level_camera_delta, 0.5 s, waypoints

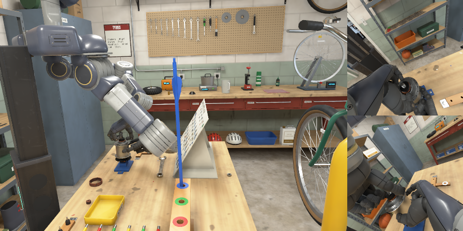R -240 436 1070, -95 29 -10, -10 0 99, 33, tips 15 14 125, 15 79 125, 6 45 63, -10 43 56, -22 42 51. L -256 402 1068, -1 98 21, 100 0 5, 23, tips 21 -21 107, 17 -73 107, 7 -44 69, -10 -40 59, -22 -40 54. Base. Camera 1393, -1 26 97, 100 3 0

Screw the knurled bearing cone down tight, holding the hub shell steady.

R498499500499500499486t503528494i503471493m500500500r501499500l500500500 L500500500501471499499t496499500i500501501m500500505r500500504l501501505 B500500501
